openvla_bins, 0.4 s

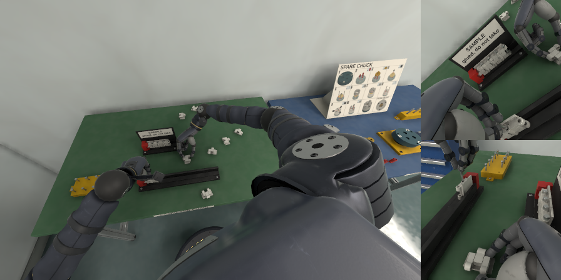R -111 72 736, 8 95 31, -99 11 -9, 15, tips 15 25 124, 15 66 126, 7 43 74, -10 40 66, -22 39 60. L -246 135 594, -5 58 82, 16 81 -56, 0, tips 15 -38 124, 24 -54 125, 6 -52 126, -10 -41 60, -22 -40 55. Base. Head -39 54. Camera 650, 0 -59 -81

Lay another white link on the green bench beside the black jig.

128 128 128 128 128 128 31 128 126 128 129 123 128 128 128 128 128 128 128 128 128 128 127 129 131 128 128 128 2 128 128 128 128 128 128 128 128 128 128 128 128 128 128 128 128 128 128 128 128
